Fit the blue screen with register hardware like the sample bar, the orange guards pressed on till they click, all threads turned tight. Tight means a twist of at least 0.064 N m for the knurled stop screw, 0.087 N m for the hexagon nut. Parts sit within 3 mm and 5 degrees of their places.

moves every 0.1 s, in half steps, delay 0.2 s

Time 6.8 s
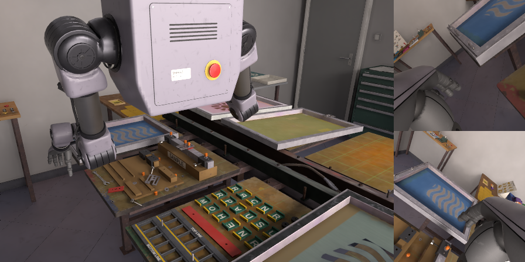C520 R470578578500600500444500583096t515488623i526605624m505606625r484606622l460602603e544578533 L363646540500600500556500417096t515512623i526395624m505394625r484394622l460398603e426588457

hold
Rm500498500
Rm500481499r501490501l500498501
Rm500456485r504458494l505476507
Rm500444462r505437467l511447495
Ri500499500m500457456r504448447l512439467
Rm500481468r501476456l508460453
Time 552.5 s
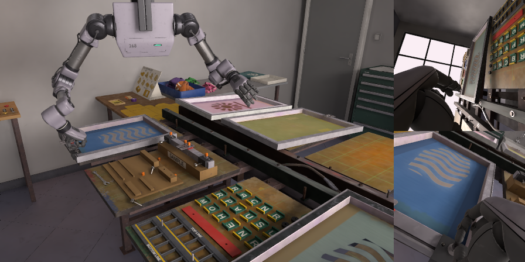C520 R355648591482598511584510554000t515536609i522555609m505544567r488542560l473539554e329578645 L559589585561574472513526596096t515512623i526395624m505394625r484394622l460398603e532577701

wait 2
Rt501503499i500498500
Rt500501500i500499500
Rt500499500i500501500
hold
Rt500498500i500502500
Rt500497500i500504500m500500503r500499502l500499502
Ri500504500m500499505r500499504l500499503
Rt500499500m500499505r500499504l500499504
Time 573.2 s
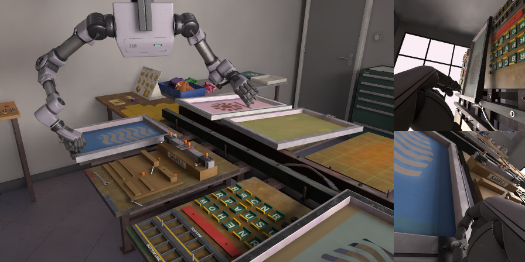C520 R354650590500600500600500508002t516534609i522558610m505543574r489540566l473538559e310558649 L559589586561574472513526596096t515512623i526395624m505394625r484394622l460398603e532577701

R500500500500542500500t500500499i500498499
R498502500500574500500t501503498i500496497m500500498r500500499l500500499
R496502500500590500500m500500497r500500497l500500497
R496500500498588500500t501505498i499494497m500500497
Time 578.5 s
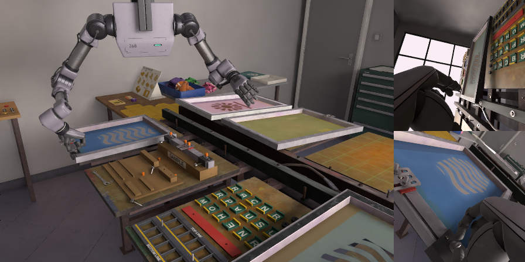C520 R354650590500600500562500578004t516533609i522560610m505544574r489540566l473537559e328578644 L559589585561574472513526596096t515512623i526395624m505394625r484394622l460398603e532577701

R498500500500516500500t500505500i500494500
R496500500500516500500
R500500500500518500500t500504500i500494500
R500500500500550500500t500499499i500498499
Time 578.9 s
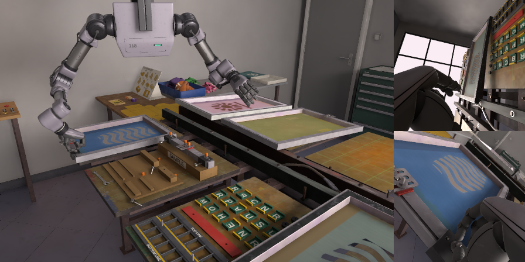C520 R354650590500600500568500574000t516535609i522556610m505544574r489540566l473537559e326576644 L559589585561574472513526596096t515512623i526395624m505394625r484394622l460398603e532577701

R500502498500586500500t501503498i500496497m500500499r500500499l500500499
R496502498500610500500t501504497i500496496m500500497r500500497l500500498
R496500498500616500500t501506498i500494497l500500497
R496500498498608498500t501506498i500493497m500500497r500500497
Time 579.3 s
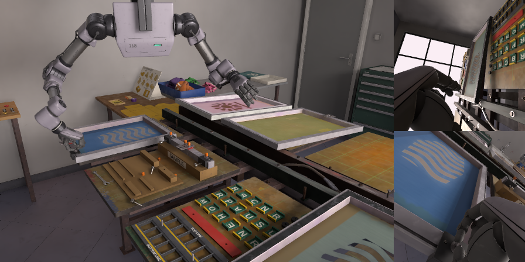C520 R354650590499600500592501539000t516535608i522555610m505544573r489540565l473537559e318568646 L559589585561574472513526596096t515512623i526395624m505394625r484394622l460398603e532577701

R496500498498600498500t501507497i500493496m500500497r500500497l500500498
R496500500498592500500i500492496m500500497l500500498
R498502500498588500500t501508497i500491495m500500497r500500497l500500498
R498502500498588500500t501508496i499491494m500500497r500501497l500500498
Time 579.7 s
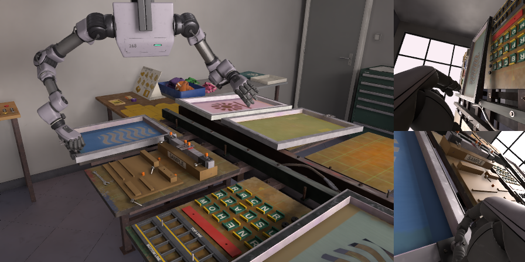C520 R353650590499600501594501467000t516536608i522555610m505544569r489540561l473537556e307552653 L559589586561574472513526596096t515512623i526395624m505394625r484394622l460398603e532577701

R498500502498588500500
R498502502498592500500m500500497r500501498l500501498
R498502502498594500500
R500502504500598502500m500501498r500501498
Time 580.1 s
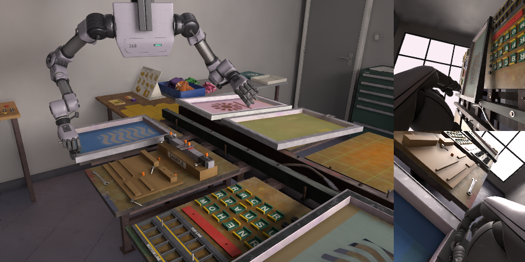C520 R353650590500600501557501418000t515536608i522555610m505544566r488541558l473537554e314556670 L559589585561574472513526596096t515512623i526395624m505394625r484394622l460398603e532577701

R500502504500606502500
R500502504500616502500t501509496m500501499r500501499l500501499
R500502504500618502500
R500502504500620502500
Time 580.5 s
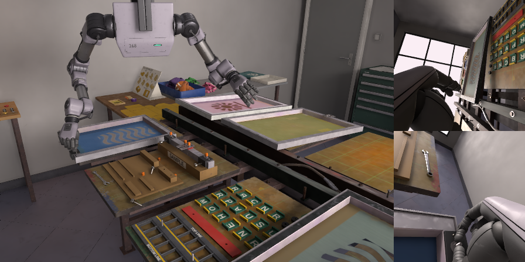C520 R352650590501600501490501401000t515536608i522555610m505545564r488542556l473538552e334567685 L559589585561574472513526596096t515512623i526395624m505394625r484394622l460398603e532577701

R502502504500618502500
R504502504502618502500
R504502504502618502500
R506502505502618502500
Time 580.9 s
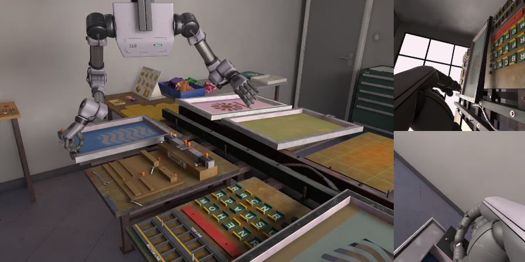C520 R352650591501600500419501441000t515536608i522555610m505545563r488543556l472539551e360580686 L559589586562574472513526596096t515512623i526395624m505394625r484394622l460398603e532577701

R506502505502618500500
R506502503502592500500
R504500502504550500500
hold
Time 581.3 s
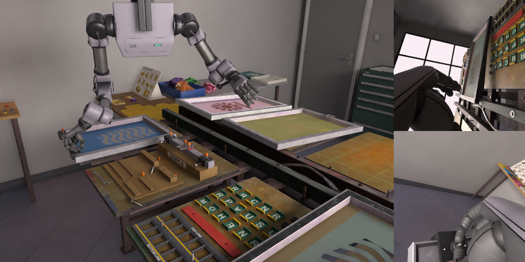C520 R353650591501600498402501518000t515536608i522555610m505545563r488543556l472539551e373590671 L559589585561574472513526596096t515512623i526395624m505394625r484394622l460398603e532577701

hold
R500502502502498500500t502507497i500493496l500501499
R498502500500488500500t501502499i500498499l500501500
R496502500500450500500t500499500i500501500l500499500
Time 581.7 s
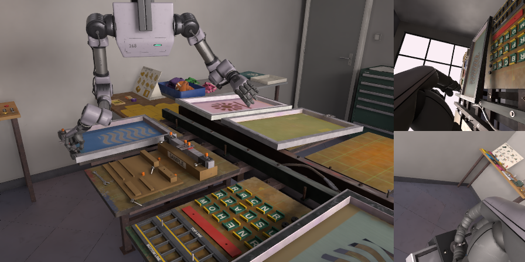C520 R353650591501600500405501531000t515536608i522555610m505545563r488543556l472539551e373592665 L559589585561574472513526596096t515512623i526395624m505394625r484394622l460398603e532577701

R494502499500410500500l500499501
R496502500500386500500t500499500i500502500
R496500500498380500500t500499500i500502500
R496498498498380500500t500497500i500503500
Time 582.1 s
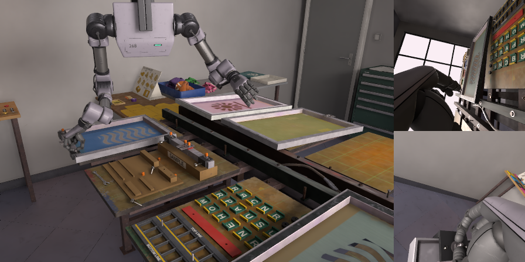C520 R353650591501600501401501489001t515534608i522556610m505545563r488543556l473539552e372590672 L559589585561574472513526596096t515512623i526395624m505394625r484394622l460398603e532577701

R496498496498382500500t500497500
R498498496498380500500t500498500i500502500m500500501
R500498496498380500500t500501500i500502500m500499505r500498505l500499503
R502498496498380498500m500500506r500499505l500499505
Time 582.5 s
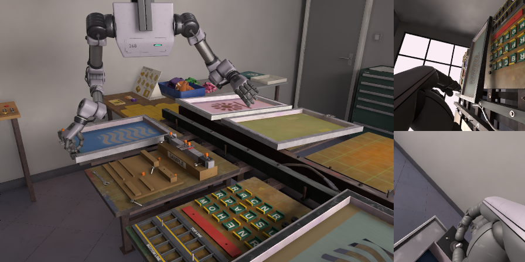C520 R352650590500600501442501419005t515532608i522559610m505545563r488543556l473539552e357579686 L559589586561574472513526596096t515512623i526395624m505394625r484394622l460398603e532577701

R502498496498380498500m500500506r500499505l500498505
R502498496498392498500m500500506r500499505l500499505
R504498496498400498500m500499505r500499505
R504498498500406498500
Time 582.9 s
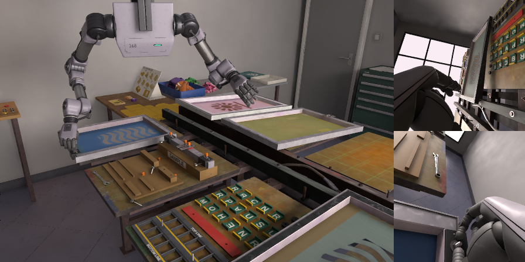C520 R352651590499600501521501402004t515533608i522560610m505545570r488541561l473537557e332566684 L559589585561574472513526596096t515512623i526395624m505394625r484394622l460398603e532577701

R502498498500406498500
R502498498502410498500
R504498498502410500500
R504496500500410498500
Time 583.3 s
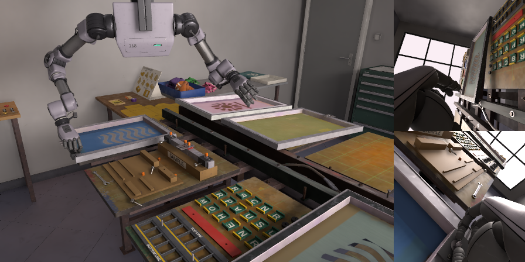C520 R353651590499600500576501436004t515533608i522560610m505544574r489540566l473537559e313555667 L559589586561574472513526596096t515512623i526395624m505394625r484394622l460398603e532577701

R506498501500406498500
R504498500502398498500
R506498503502388498500
R504498502502382498500
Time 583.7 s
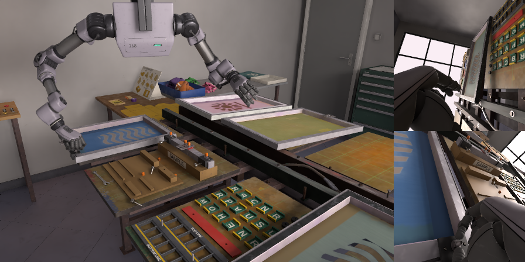C520 R353650590499600499600501494004t515533608i522560610m505544574r489540566l473537559e308553652 L559589585561574472513526596096t515512623i526395624m505394625r484394622l460398603e532577701

R504500502502380500500
R504500502502412500500
R502498500502452500500
R496498502502486502500
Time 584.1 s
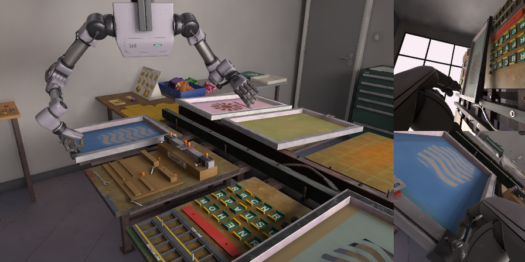C520 R354650590500600499574500568004t515533608i522560610m505544574r489540566l473537559e321571645 L559589585562574472513526596096t515512623i526395624m505394625r484394622l460398603e532577701

hold
hold
hold
R500500500500510500500t500502500i500498500
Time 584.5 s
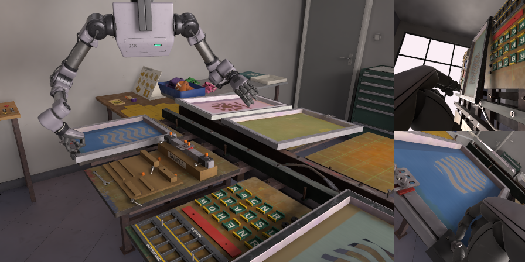C520 R354650590500600500565500576004t515533608i522560610m505544574r489540566l473537559e327577644 L559589585561574472513526596096t515512623i526395624m505394625r484394622l460398603e532577701

R500500500500516500500t500505500i499495500
R498500500500516500500
R498500498500518500500t500499500i499495500
R500502500500548500500i499495500
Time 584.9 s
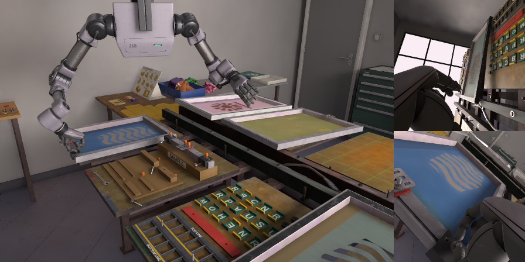C520 R354650590500600500571500571000t515535609i522557610m505544574r489540566l473537559e325575644 L559589585561574472513526596096t515512623i526395624m505394625r484394622l460398603e532577701

R498502500500584500500t501501499i500498499
R496500498500608500500t501505498i500497498m500500498r500500498l500501499
R496500496500614500500t501507498i500497497m500500497r500500497l500500498
R496500498498606500500t501507497i499494496m500500497l500500497
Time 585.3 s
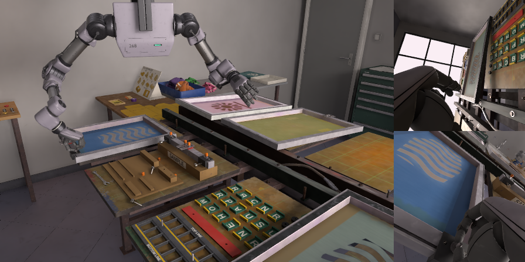C520 R354650590499600500593501536000t515534608i522555610m505544574r489540566l473537559e317567646 L559589585561574472513526596096t515512623i526395624m505394625r484394622l460398603e532577701

R496500500498596500500t501507497i499493496m500500497r500500497
R498500500498592500500t502508497m500500497r500500497l500500498
R498500500498588498500i499491495m500500497l500500498
R498500500498588500500t502509496m500500497r500500497l500500498
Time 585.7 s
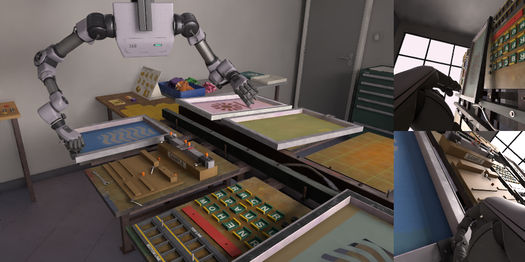C520 R353650590499600501594501465000t515536608i522556610m505544570r489540562l473537556e307552653 L559589586561574472513526596096t515512623i526395624m505394625r484394622l460398603e532577701

R498500500498590500500
R498500500498592500500i499490494m500500497r500501497l500501498
R498500502498594502500
R500502502500602502500m500500497r500501498l500501498
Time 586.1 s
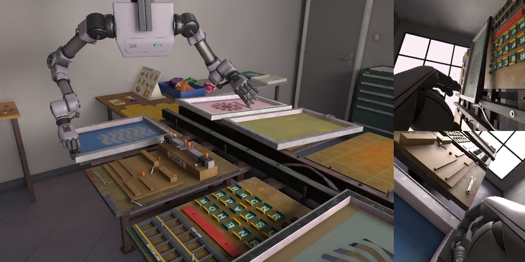C520 R353650590500600501555501417000t514536609i522556610m505544567r489540559l473537554e315556671 L559589586561574472513526596096t515512623i526395624m505394625r484394622l460398603e532577701

R500502504500610502500
R500502504498614502500
R500502504498616502500t504509496i499492495m500501499r500502499l500501499
R502502504500618502500
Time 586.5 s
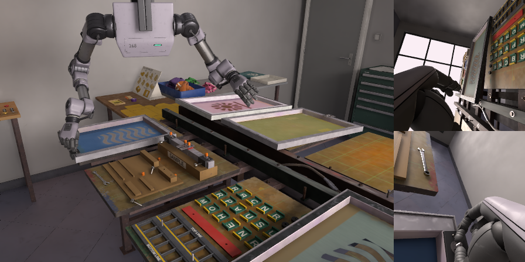C520 R352650590501600501485501401000t513536609i522554610m505544564r488542556l473539552e336568686 L559589585561574472513526596096t515512623i526395624m505394625r484394622l460398603e532577701

R502502504502618502500
R504502504502618502500
R504502504500618502500
R506502503500618502500
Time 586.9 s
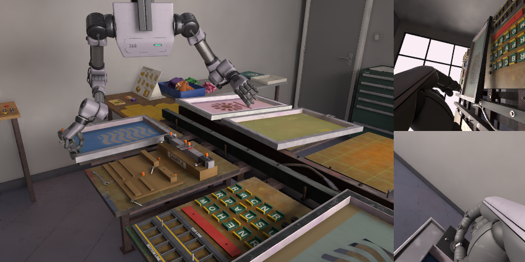C520 R352650591501600500418501443000t514536609i522555610m505545563r488543556l472539551e360581686 L559589586562574472513526596096t515512623i526395624m505394625r484394622l460398603e532577701

R506502503502616500500
R506502501502588500500
R504502500504544502500
R502502500502514500500
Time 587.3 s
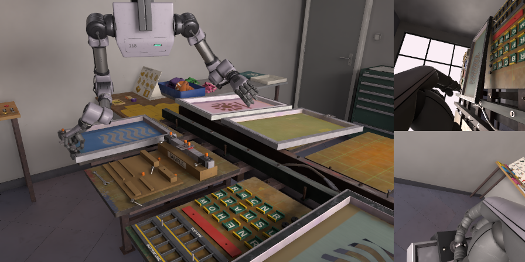C520 R353650592501600499402501520000t514536609i522555610m505545563r488543556l472539551e373591670 L559589585561574472513526596096t515512623i526395624m505394625r484394622l460398603e532577701

R502502500502502500500
Rl500501499
R500502500502498500500t502504498i500496498
R498502500500496500500t500499500i500499500l500499500
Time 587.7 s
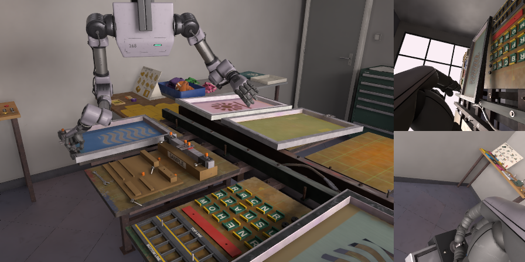C520 R353650592500600500405500531000t514536609i522555610m505545563r488543556l472539551e373592665 L559589586561574472513526596096t515512623i526395624m505394625r484394622l460398603e532577701

R496502500500468500500i500501500l500499501
R496502498500426500500t500499500
R496502500500396500500t500499500i500502500
R496500500500384500500t500498500i500503500
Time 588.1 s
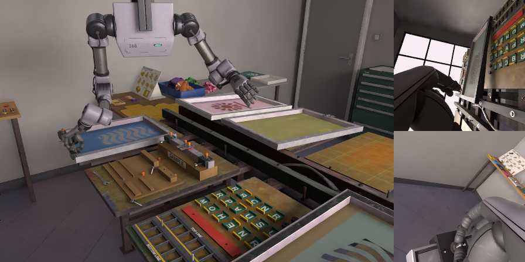C520 R353650591500600500401501516000t514535608i522555610m505545563r488543556l472539551e373592667 L559589585561574472513526596096t515512623i526395624m505394625r484394622l460398603e532577701

R496498498500382500500t500497500i500504500
R498498496498382500500i500503500
R500500496498382500500t501500500i500502500m500499505r500498504l500499503
R500498498498382500500i500501500m500498507r500499505l500499505
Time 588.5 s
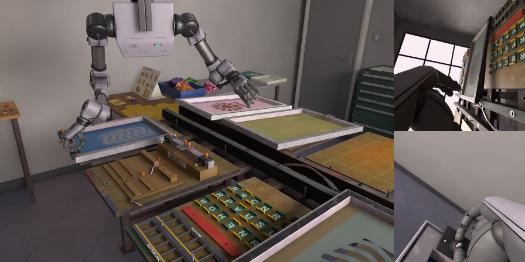C520 R352651591500600501420501440004t514532608i522558610m505545563r488543556l472539551e365584683 L559589585561574472513526596096t515512623i526395624m505394625r484394622l460398603e532577701

R500498496498382500500t501501500m500499509r500499505l500498505
R500498496498384498500m500500506r500499505l500499505
R502498496500390498500t501500500m500501504r500499505
R502498496500398498500r500499504
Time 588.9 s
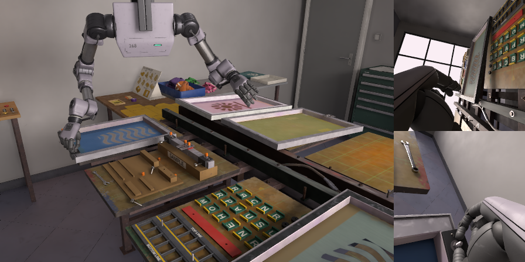C520 R352651590499600501490501401004t515533608i522560610m505543571r488542561l473538556e342571687 L559589586561574472513526596096t515512623i526395624m505394625r484394622l460398603e532577701

R502498496498402498500m500500502r500499503l500500501
R502498498500404498500m500500501
R502498498500408500500
R504500498500412500500
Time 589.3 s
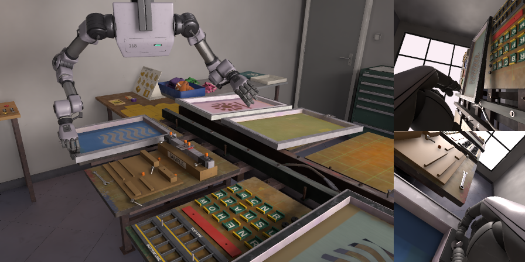C520 R353651590499600500558500418004t515533608i522560610m505544574r489540566l473537559e319559675 L559589586561574472513526596096t515512623i526395624m505394625r484394622l460398603e532577701

R504500500500410498500
R506498501502410498500
R504496500502404498500
R506498501502394500500
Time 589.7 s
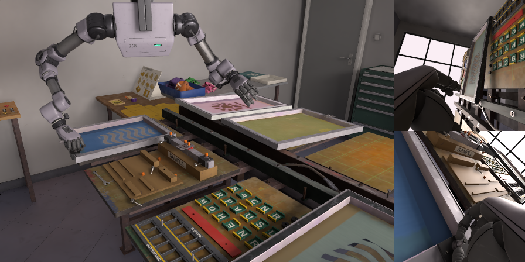C520 R353651590499600499594501467004t515533608i522560610m505544574r489540566l473537559e307552657 L559589585562574472513526596096t515512623i526395624m505394625r484394622l460398603e532577701

R504498500502386500500
R504500502502382500500
R502498502502396498500
R502498500502436500500
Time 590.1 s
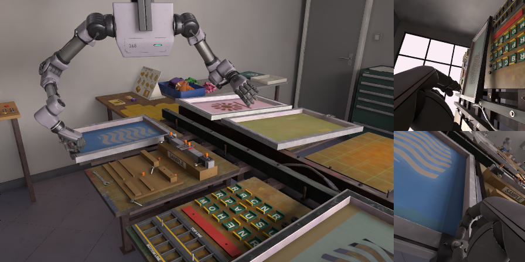C520 R354651590499600499592501540004t515533608i522560610m505544574r489540566l473537559e314563648 L559589586562574472513526596096t515512623i526395624m505394625r484394622l460398603e532577701

hold
hold
hold
R498500500500508500500t500503500i500497500
